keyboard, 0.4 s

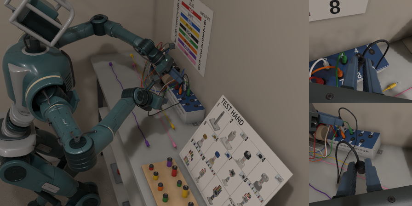R 70 766 1162, 55 48 68, 78 1 -63, 16. L 155 784 1362, 76 62 -21, -26 0 -96, 11. Base. Camera 951, 3 56 83, 100 -5 0

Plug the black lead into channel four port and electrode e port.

R> x16 L> d44 f39 s17 x10
